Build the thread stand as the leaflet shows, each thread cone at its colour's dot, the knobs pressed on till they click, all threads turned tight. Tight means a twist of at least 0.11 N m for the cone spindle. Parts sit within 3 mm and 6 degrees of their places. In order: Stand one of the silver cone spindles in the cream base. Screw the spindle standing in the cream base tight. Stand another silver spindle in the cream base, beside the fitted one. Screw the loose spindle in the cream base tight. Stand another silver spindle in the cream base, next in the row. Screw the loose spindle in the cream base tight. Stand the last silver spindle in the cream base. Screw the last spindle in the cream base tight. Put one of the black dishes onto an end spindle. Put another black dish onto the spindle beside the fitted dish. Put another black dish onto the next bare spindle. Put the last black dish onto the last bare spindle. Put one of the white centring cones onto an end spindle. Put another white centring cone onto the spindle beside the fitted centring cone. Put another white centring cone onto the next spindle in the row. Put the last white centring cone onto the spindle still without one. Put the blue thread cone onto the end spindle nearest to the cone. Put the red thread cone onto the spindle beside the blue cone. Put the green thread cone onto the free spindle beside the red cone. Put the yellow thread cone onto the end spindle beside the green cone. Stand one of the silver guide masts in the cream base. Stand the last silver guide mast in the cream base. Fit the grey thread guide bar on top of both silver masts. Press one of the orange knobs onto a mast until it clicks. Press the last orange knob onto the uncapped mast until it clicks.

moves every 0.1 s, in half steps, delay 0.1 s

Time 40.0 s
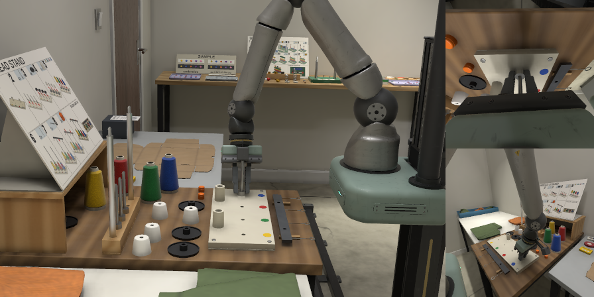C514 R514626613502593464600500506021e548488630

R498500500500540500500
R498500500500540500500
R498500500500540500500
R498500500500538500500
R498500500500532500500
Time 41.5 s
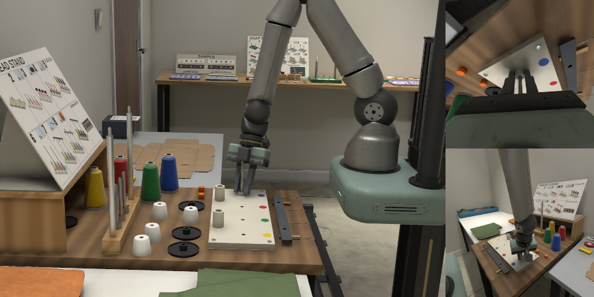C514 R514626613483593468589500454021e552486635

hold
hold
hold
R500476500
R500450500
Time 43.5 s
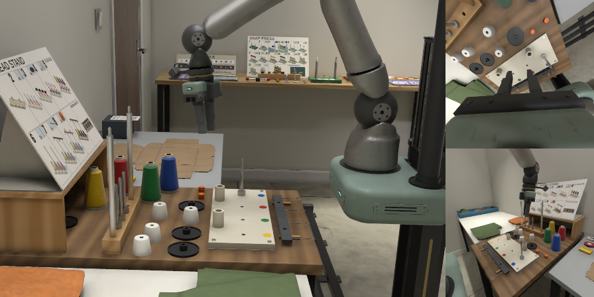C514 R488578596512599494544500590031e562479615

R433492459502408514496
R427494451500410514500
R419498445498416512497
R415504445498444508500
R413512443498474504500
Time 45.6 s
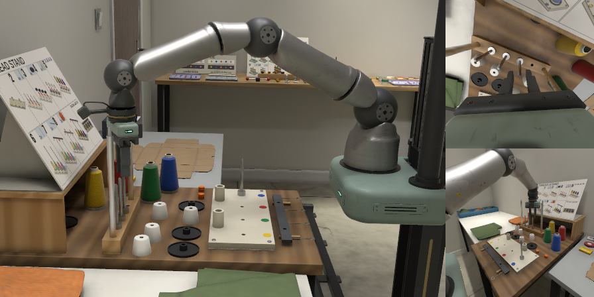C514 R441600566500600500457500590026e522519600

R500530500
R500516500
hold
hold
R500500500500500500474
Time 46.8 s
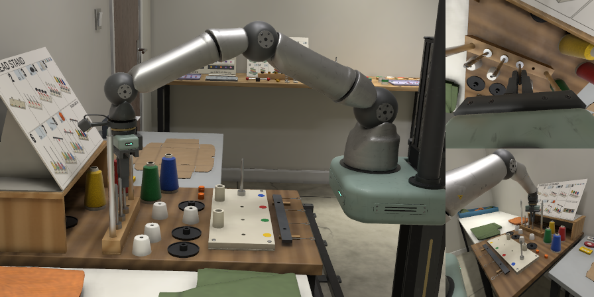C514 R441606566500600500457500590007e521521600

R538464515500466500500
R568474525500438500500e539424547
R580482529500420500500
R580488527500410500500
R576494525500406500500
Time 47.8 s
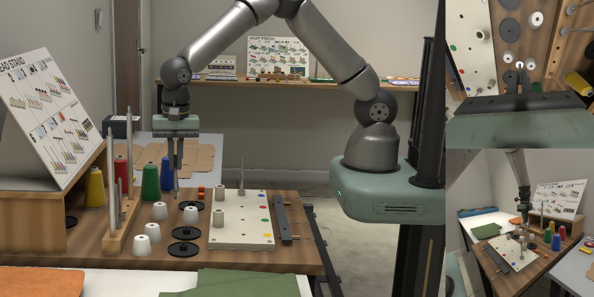C514 R473598577500600500402500479007e539494620

R562502521500406498500
R564502523500406498500
R564502523500406500500e531484544
R568502523500406500500e531486544
R574504525500408500500
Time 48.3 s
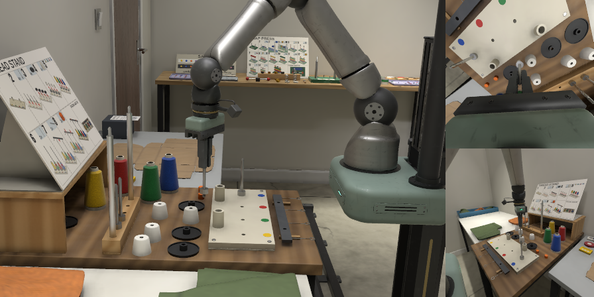C514 R491598584500600500457500410007e548488632

R578508525500408500500
R580516527500416498500
R572522527500432498500
R544528517500460500500
R516532504500484500500
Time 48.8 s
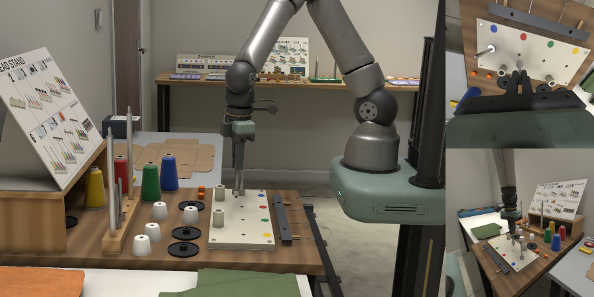C514 R512602591500600500536500407007e558484642

R502522498
hold
hold
hold
hold
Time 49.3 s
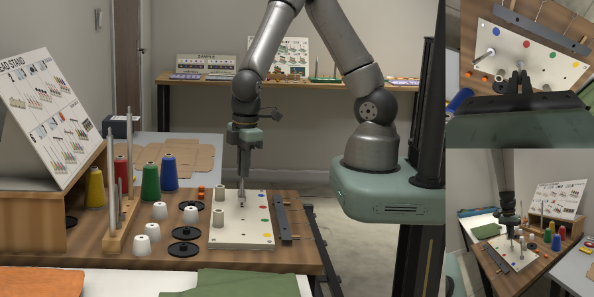C514 R514606591500600500542500409007e556485642

hold
R500502500
R500506500
R500508500
R500508502
R500508502
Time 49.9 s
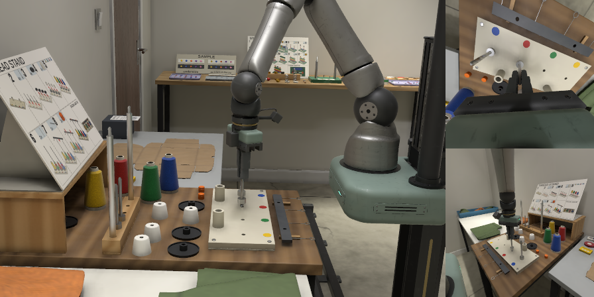C514 R514607591500600500542500409007e555486642

R500510500
R500510498
R498508500
R498500500
hold
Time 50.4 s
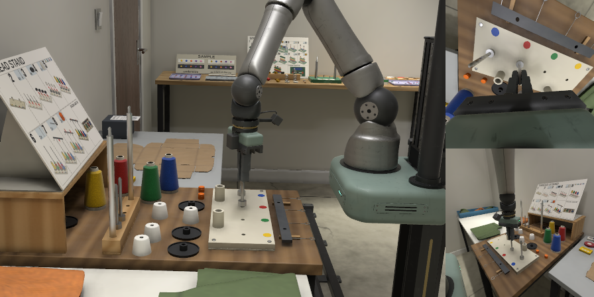C514 R514609592500600500542500409007e554486642

hold
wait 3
R498500500500548500500
R498500500500596500500
R498500500500612500500
R498500500500616500500
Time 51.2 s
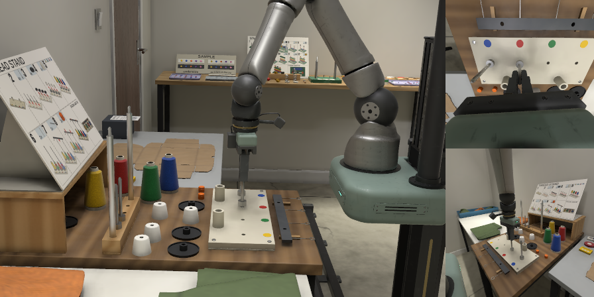C514 R514609592500600500497500400007e556484638

R498500500500616500500
R498500500500614500500
R498500500500614500500
R498500500500614500500
R498500500500614500500
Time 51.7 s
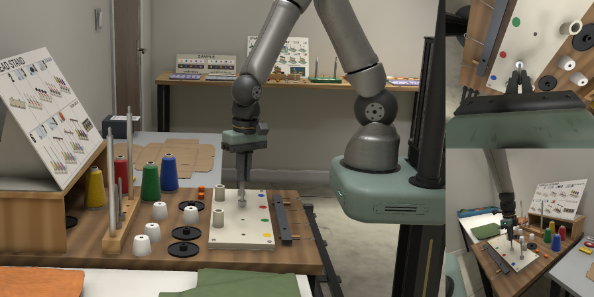C514 R514609591500600500409500458007e560480626

R498500500500612500500
R498500500500612500500
R498500500500614500500
R498500500500614500500
R500500500500614500500
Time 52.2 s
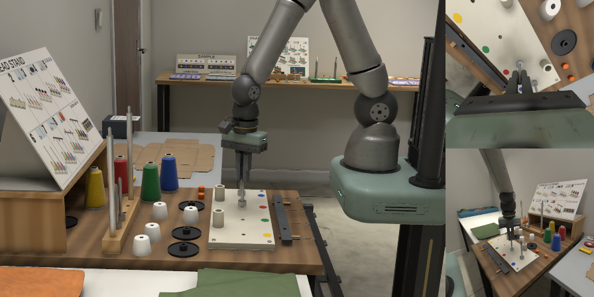C514 R514609591500600500421500561007e562479618

R500500500500614500500
R500500500500612500500
R500500500500612500500
R500500500500614500500
R500500500500614500500
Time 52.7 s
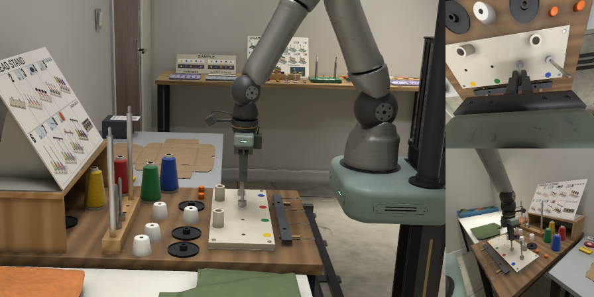C514 R514609592500600500518500598007e564478611

R500500500500612500500
R500500500500612500500
R500500500500612500500
R500500498500614500500
R498500498500614500500
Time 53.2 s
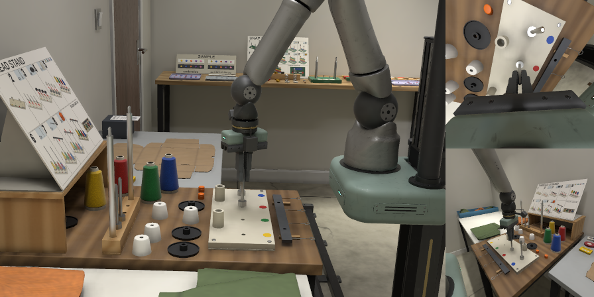C514 R514609592500600500596500529007e566478605

R498500498500614500500
R498500498500614500500
R498500498500612500500
R498500498500612500500
R498500500500614500500
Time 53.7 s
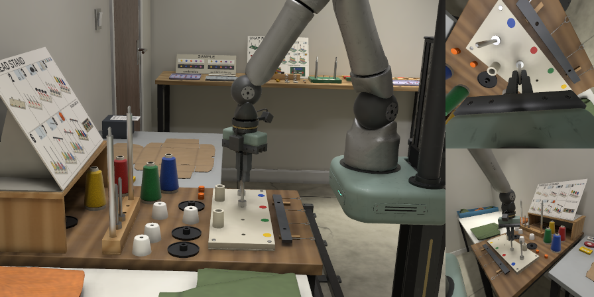C514 R514609592500600500570500429007e568478598

R498500500500606500510e509508462
R498500500500564500508
R500500498500522500500
hold
hold
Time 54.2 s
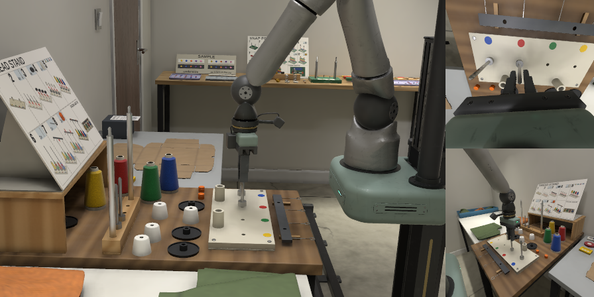C514 R514609591500600500515500401015e570479591

hold
hold
R500500500500450500500e500502494
R500500500500402500500
R500502500500388500500
R500500502500388500500
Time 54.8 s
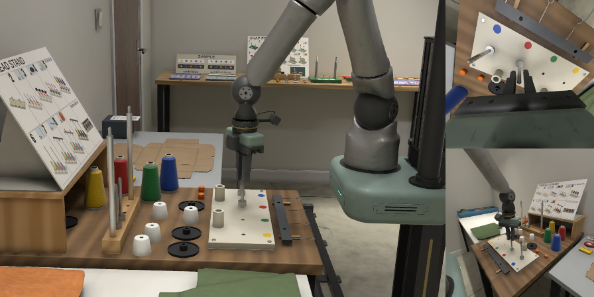C514 R514609591500600500559500419015e570479591

R500500500500386500500
R500500500500386500500
R500500500500386500500
R500500500500388500500
R500500500500388500500
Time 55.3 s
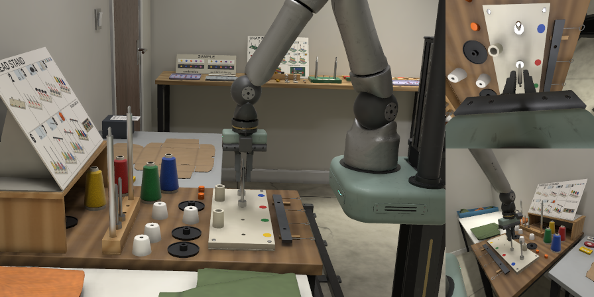C514 R514609591500600500599500516015e568478599

R500500500500386500500
R500500500500386500500
R500500500500388500500
R500500500500388500500
R500500500500386500500
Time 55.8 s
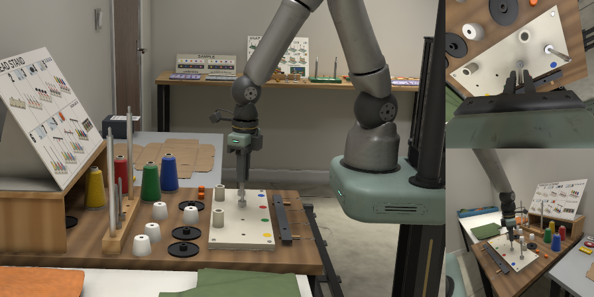C514 R514609591500600500532500595015e566478606

R500500500500386498500
R500500500500388498500
R500500500500388500500
R500500500500386502500
R500500500500386500500
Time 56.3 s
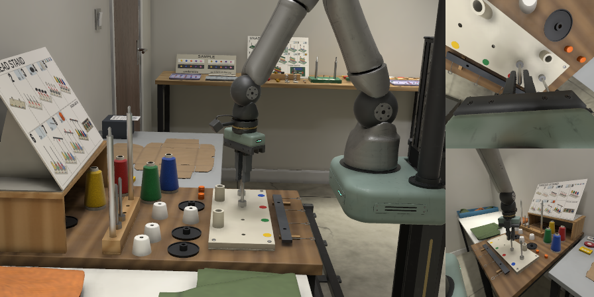C514 R514609591500600500439500579015e564478612

R500500502500388500500
R500500500500388500500
R500500500500386500500
R500500500500386500500
R500500500500388500500
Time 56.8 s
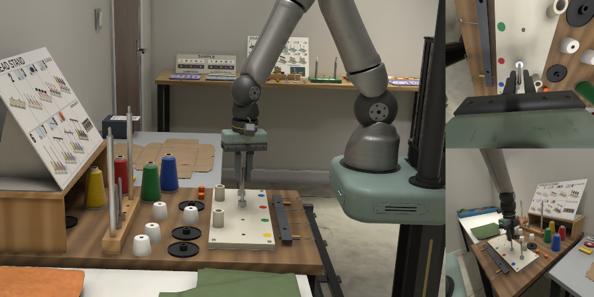C514 R514609591500600500404500471015e562479619

R500500500500388500500
R500500500500386500500
R500500500500386500500
R500502500500388500500
R500500500500388500500e483516546
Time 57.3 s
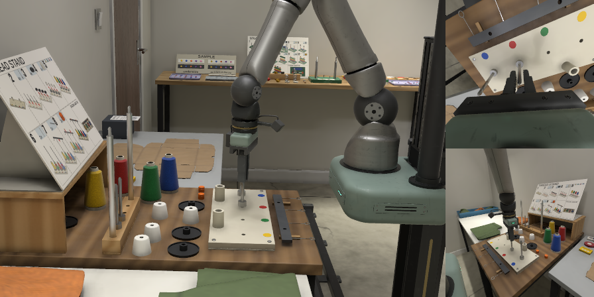C514 R514609591500600500482500402015e559481628

R500500500500396500485
R500500502500436500500
R500500500500478500500
hold
hold
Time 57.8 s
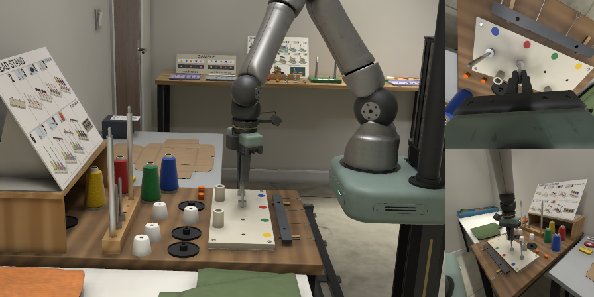C514 R514609591500600500542500409007e556484636

hold
R500500500500550500500
R500500500500598500500
R500500500500612500500
R500500500500612500500
R500500500500612500500
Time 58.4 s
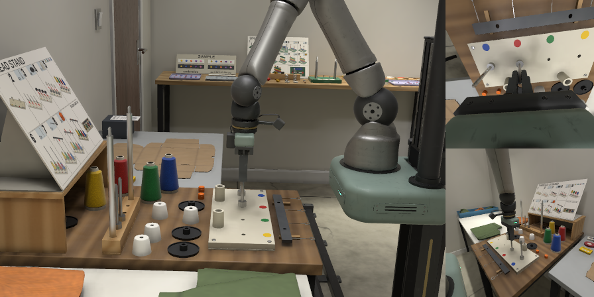C514 R514609592500600500485500401007e558481630

R500500500500614500500
R500500500500614500500
R500500498500612500500
R500500498500614500500
R498500498500614500500
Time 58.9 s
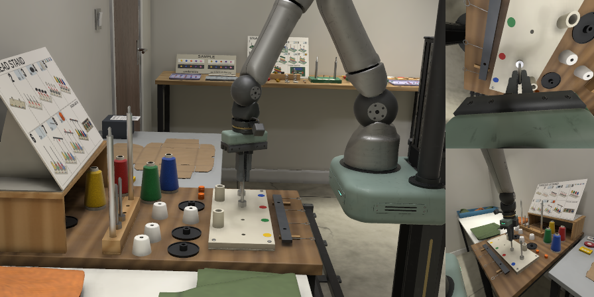C514 R514609592500600500405500468007e561479621

R498500498500612500500
R498500498500612500500
R498500498500614500500
R498500498500614500500
R498500498500612500500
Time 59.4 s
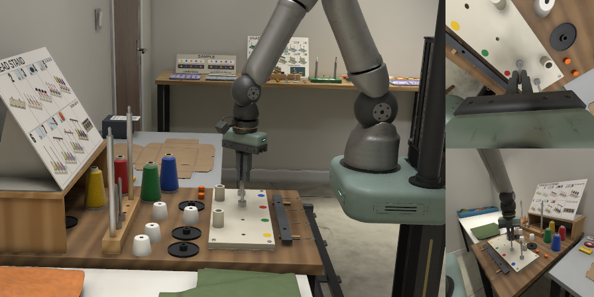C514 R514609592500600500421500561007e563478613

R498500500500612500500
R498500500500614500500
R498500500500614500500
R498500500500612500500
R498500500500612500500
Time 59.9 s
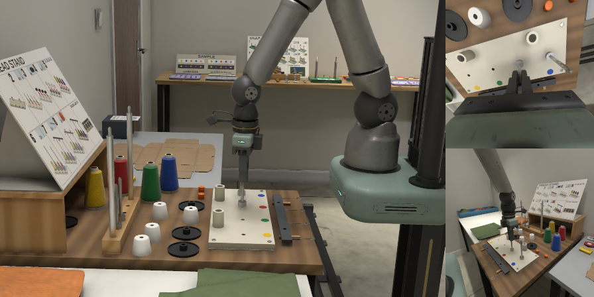C514 R514609591500600500529500596007e565478607

R498500500500614500500
R498500500500614500500
R498502500500614500500
R498502502500614500500
R498502502500612500500
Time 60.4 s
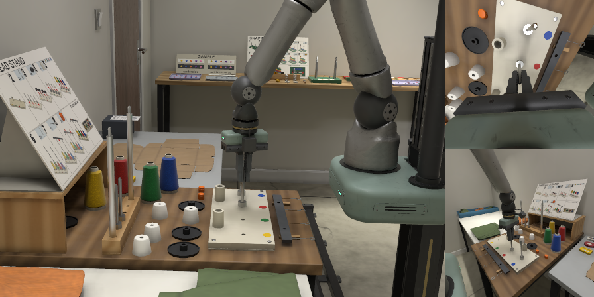C514 R514609591500600500598500518007e567478601

R498502502500612500500
R500502500500614500500
R500502500500614500500
R500502500500612500500
R500502500500604500510
